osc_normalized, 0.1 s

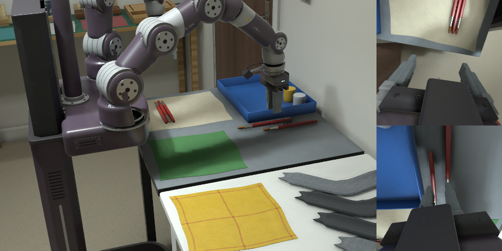R 558 -75 70, 4 2 -100, 13 -99 -1, 26. L 282 337 145, 0 -26 -97, -100 0 0, 94. Base. Camera -84 -1514 766, 22 87 -43, 96 -26 -5

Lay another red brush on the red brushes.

[0.050, -0.037, -0.032, 0.007, -0.003, -0.054, 0.46, 0.000, 0.000, 0.000, 0.000, 0.000, 0.000, -1.00, 0.000, 0.000, 0.000]
